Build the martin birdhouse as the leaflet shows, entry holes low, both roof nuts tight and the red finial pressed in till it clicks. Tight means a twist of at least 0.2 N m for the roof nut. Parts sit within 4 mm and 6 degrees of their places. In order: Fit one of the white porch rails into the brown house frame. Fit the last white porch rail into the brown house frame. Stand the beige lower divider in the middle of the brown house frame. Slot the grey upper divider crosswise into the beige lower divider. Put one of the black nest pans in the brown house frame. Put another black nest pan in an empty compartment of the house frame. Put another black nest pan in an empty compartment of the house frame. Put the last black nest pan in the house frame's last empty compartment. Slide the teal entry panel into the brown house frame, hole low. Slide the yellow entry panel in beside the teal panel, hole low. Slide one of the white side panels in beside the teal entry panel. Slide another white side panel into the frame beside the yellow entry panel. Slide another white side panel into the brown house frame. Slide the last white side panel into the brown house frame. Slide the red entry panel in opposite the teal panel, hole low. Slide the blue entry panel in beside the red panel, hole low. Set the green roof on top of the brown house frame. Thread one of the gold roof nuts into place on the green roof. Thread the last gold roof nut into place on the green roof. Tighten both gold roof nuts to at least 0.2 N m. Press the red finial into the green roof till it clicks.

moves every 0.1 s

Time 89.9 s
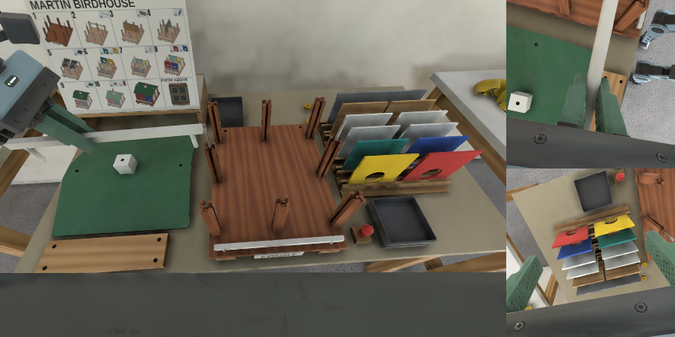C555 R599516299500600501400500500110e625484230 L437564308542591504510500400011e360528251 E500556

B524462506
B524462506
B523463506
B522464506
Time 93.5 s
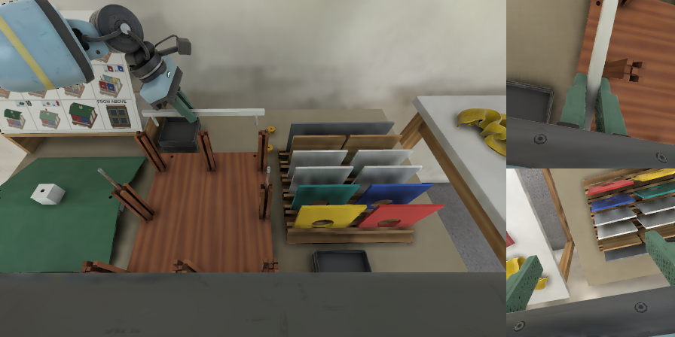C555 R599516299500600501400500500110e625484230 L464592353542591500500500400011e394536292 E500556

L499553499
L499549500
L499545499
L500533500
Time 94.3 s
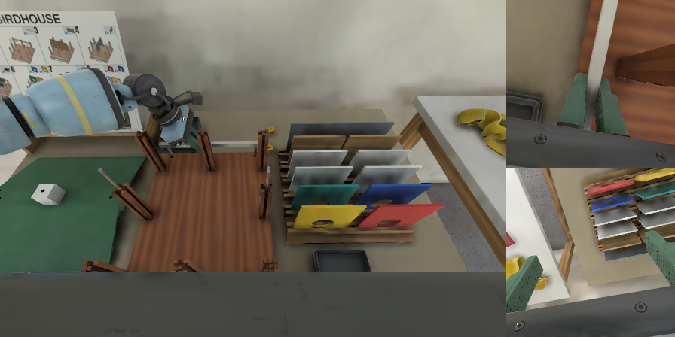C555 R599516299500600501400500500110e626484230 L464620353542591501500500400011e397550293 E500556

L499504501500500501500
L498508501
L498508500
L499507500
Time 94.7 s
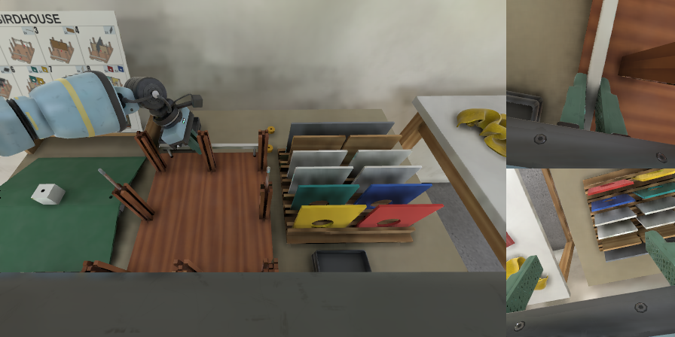C555 R599516299500600501400500500110e626484230 L464622354541591500500500400011e397551293 E500556

L500507500
L500508500
L500509500
L500509500
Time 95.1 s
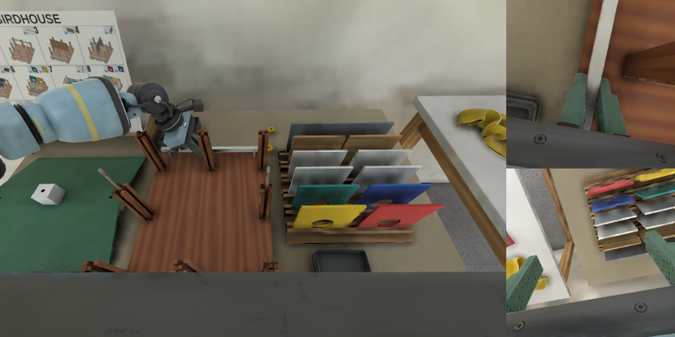C555 R599516299500600501400500500110e626484230 L464626354542591501500500400011e398553293 E500556

hold
L500502500
hold
hold
L500500500500500501519
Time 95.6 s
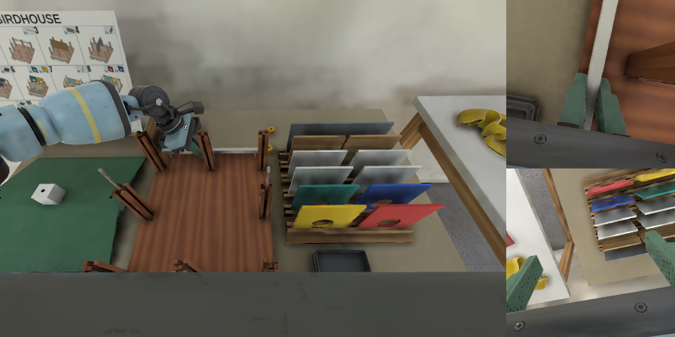C555 R599516299500600501400500500110e626484230 L464627354542591501500501400011e398554293 E500556

hold
hold
hold
L500498500
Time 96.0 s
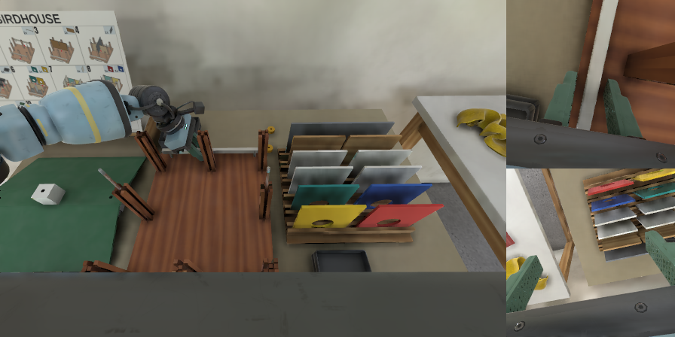C555 R599516299500600501400500500110e626484230 L464627354541591501500501400030e398553293 E500556

L500486500
L500472500
L500460501e493477500
L500453500e493474500
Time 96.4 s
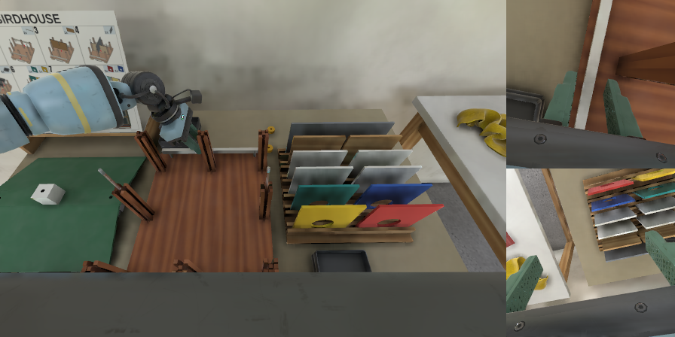C555 R599516299500600501400500500110e626484230 L464616354541591501500501400030e396547293 E500556

L501450500e494474498
L500449501e496475498
L500448501e498477499
L500450500499500500500e499476498
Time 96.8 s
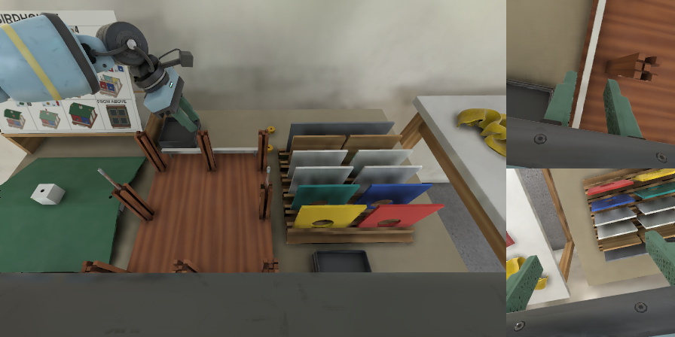C555 R599516299500600501400500500110e626484230 L464593354541591501500501400030e394536292 E500556

L501448500
L499448500500500500520
L494451496
L488451492
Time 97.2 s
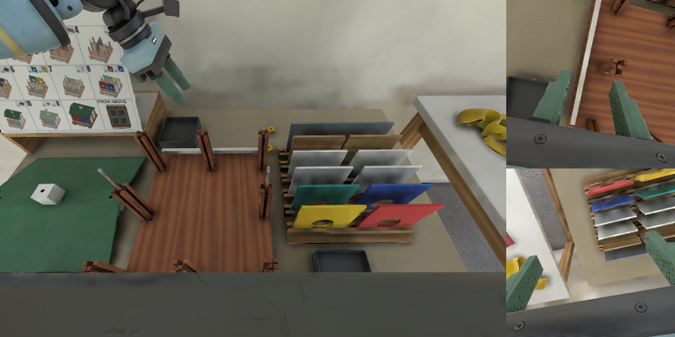C555 R599516299500600501400500500110e625484230 L463570353541591501500501400050e393526291 E500556

L479457487499500502500
L471465481499500505500
L464474476500500508500
L459484474500500510500e477486476
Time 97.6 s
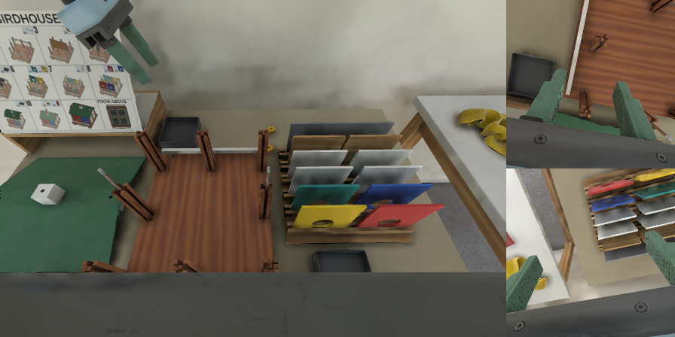C555 R599516299500600501400500500110e626484230 L450554345534594501501501400050e386518284 E500556

L456493472499500510500
L455498471499500509500
L454500471499500509500
L455501471499500509500
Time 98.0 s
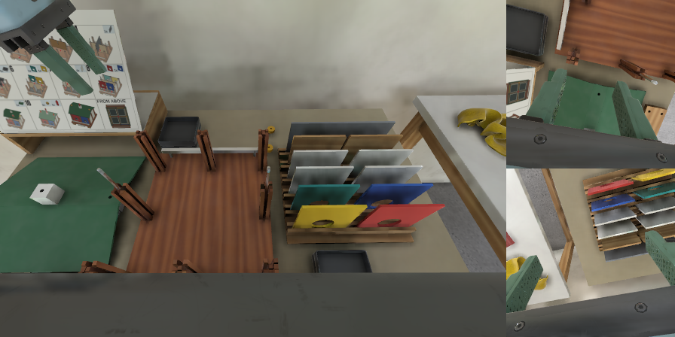C555 R599515299500600501400500500110e626484230 L430552332521598500501500400050e374517271 E500556

L455501470499501509500
L455500470499501509500e479504469
L456500472500500509500e481503468
L459500474500500508500e484507472
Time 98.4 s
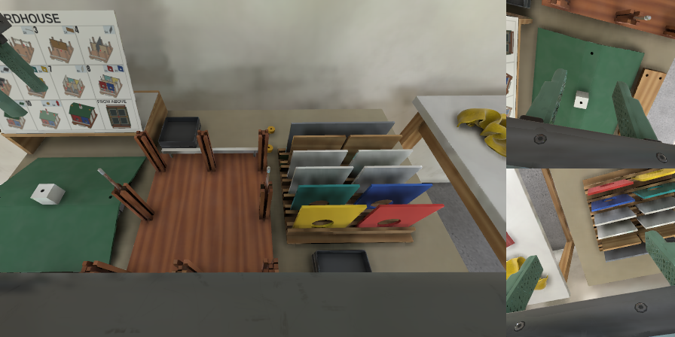C555 R599516299500600501400500500110e626484230 L410552319508600501500501400050e364519258 E500556

L465501477499500507500
L473500482499500506500
L485500491
hold
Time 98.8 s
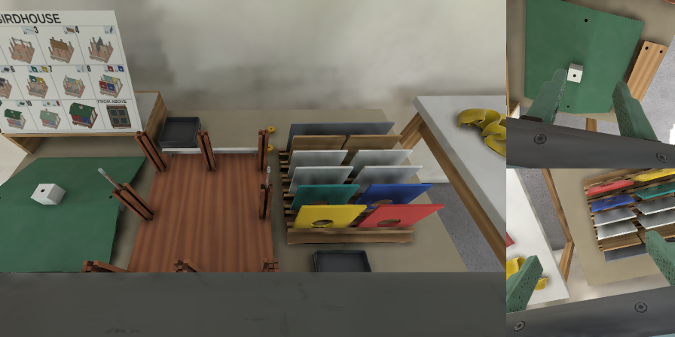C555 R599516299500600501400500500110e626484230 L398552312500600500501500400050e360523250 E500556

L500500500
hold
hold
R500500500
R501501502501499500500
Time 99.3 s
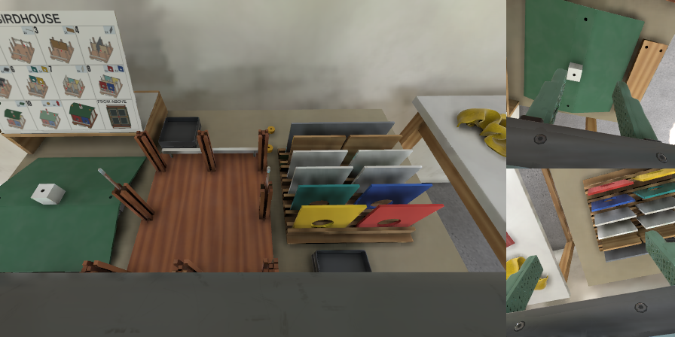C555 R599516299500600501400500500110e626484230 L398552312500600500501500400050e360523250 E500556

R502502505503498500500
R503503507505497500500
R503503509506496500500
R504503511507494499500
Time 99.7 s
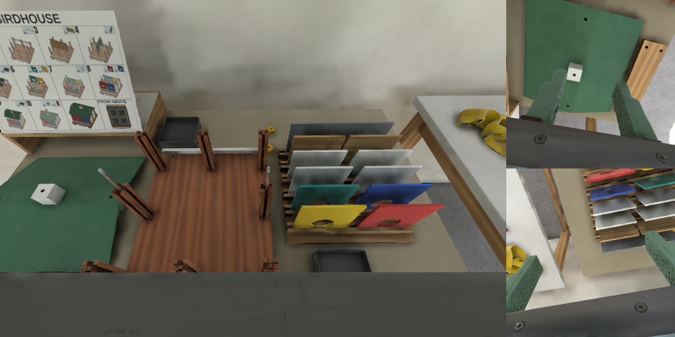C555 R601517303500600509400501494110e627486230 L398552312500600500501500400050e360523250 E500556

R505504514509493499500e503504497
R506504517511493499500e504505495
R506503518512491498500e507508496
R507502520513490497500e508510497
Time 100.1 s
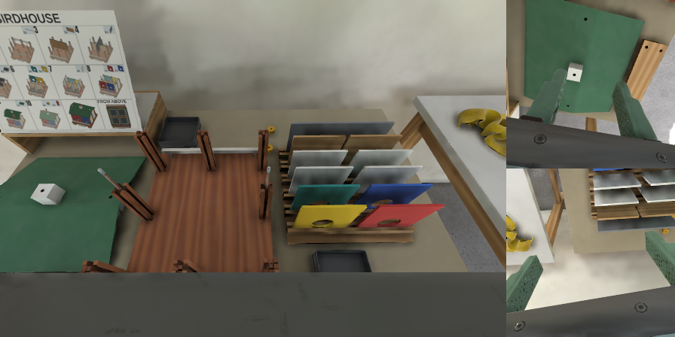C555 R603518309501597523401505483110e629489228 L398552312500600500501500400050e360523250 E500556

R507501522515489497500e508511496
R506500524516487496500e509512496
R505498525517486494500e509513496
R504496526519485493500e510515496
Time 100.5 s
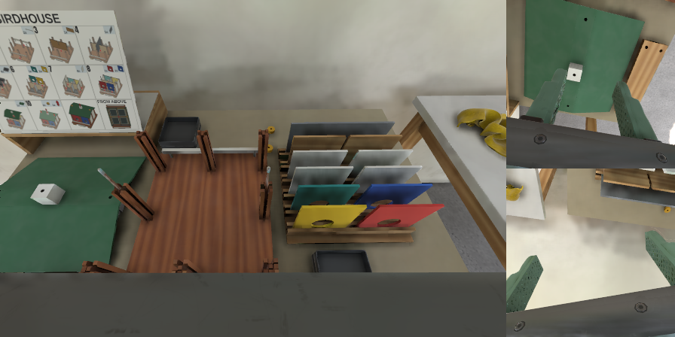C555 R606518321500587548408520465110e633493227 L398552312500600500501500400050e360523250 E500556

R504493526521484492500e510516495
R502489526522483490500e510517495
R500487525523482488500e510519496
R498483524525482486500e510520496
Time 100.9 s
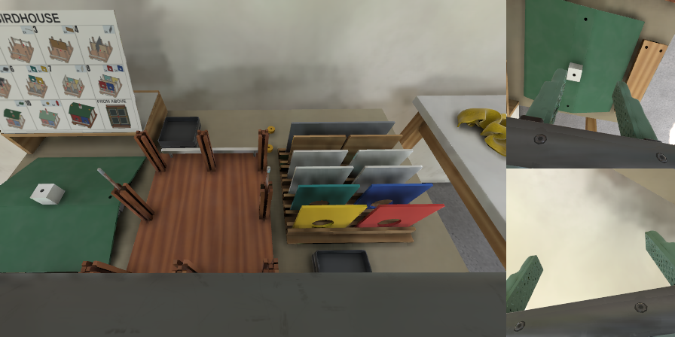C555 R607513333497566575426548454110e637501225 L398552312500600500501500400050e360523250 E500556

R495479522526482485500e510521497
R493476518527482484500e510522497
R492473514528483482500e510524497
R490470510530484481500e509526498
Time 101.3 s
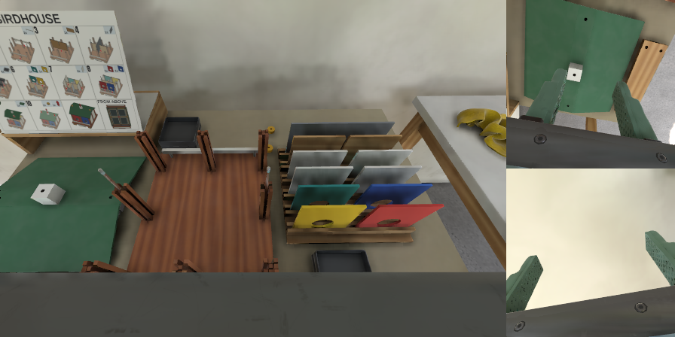C555 R603502340487532594455582465110e641510224 L398552312500600500501500400050e360523250 E500556

R489469506531485481500e509529499
R490467501533487481500e508529499
R492468497534489481500e507530500
R495471493534492482500e506533502
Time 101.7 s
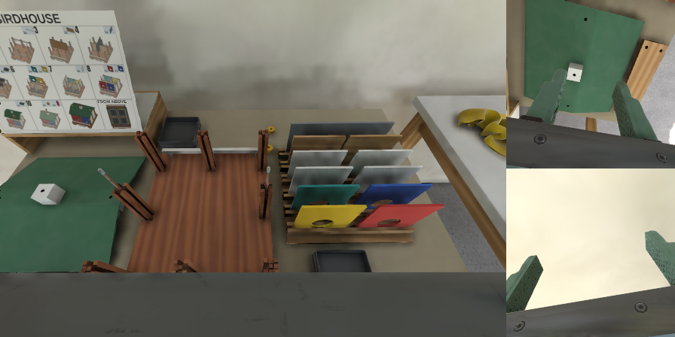C555 R599487340472490596487599507110e645522223 L398552312500600500501500400050e360523250 E500556

R499477492532494484500e505535504
R501484494529495487500e504534510
R501492498525495489500
R498501501521495490500
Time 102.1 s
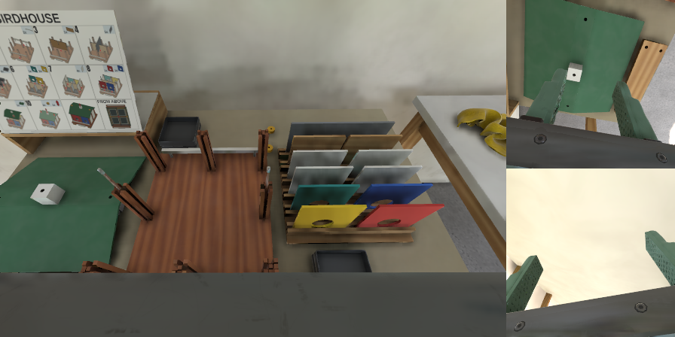C555 R600482337460459582505589546110e646536227 L398552312500600500501500400050e360523250 E500556

R492505503519495490500
R484511505517494489500e496525521
R476515505515493487500e494521524
R468519505513491486500e493517525
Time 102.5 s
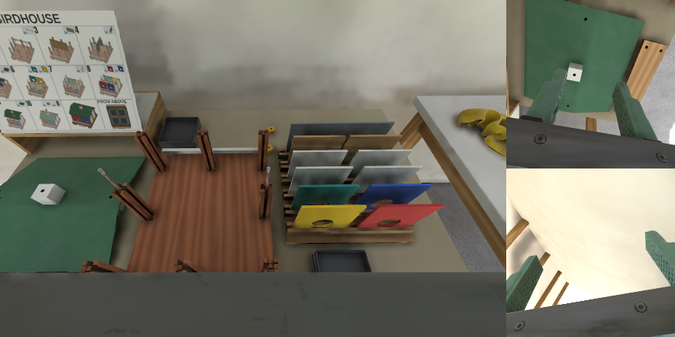C555 R591487339444450566514572568110e644547236 L398552312500600500501500400050e360523250 E500556

R461522505513489484500
R455525504513488482500
R450529502512488480500
R447533500511487478500
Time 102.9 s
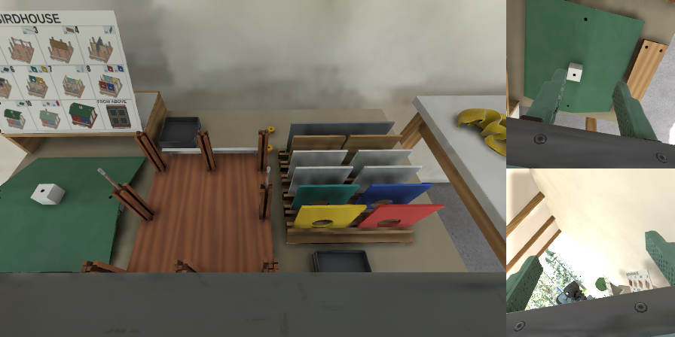C555 R571499341420459544518553583110e640552249 L398552312499600500501500400050e360523250 E500556

R447535498510486477500e488496529
R448539497509486476500e488493527
R451542496508486475500e486491528
R455545495508486473500e485488528
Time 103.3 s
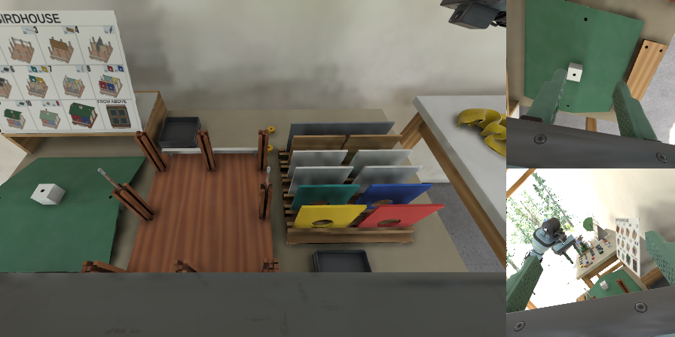C555 R549517340403488521516535593110e634550262 L398552312499600500501500400050e360523250 E500556

R461546494508486472500e485485526
R468548494507487472500e485483524
R477547496506488471500e485481521
R485546497506489471500e484479521 L500500500
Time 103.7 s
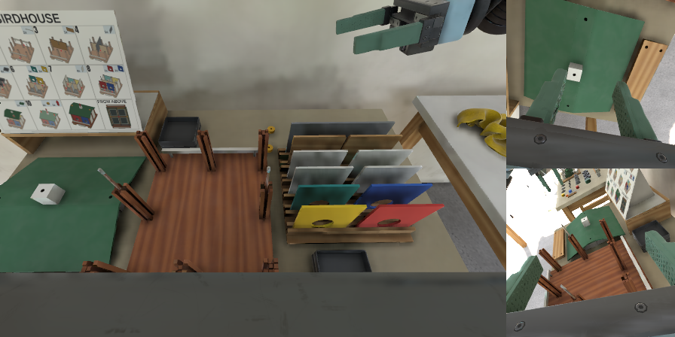C555 R536538338405530502508519598110e627543273 L398552312499600500501500400050e360523250 E500556

R492543499506490471500e484479519
R499540501505491471500e484479517
R506535502505492472500e485478514
R513531504505493472500e486477511
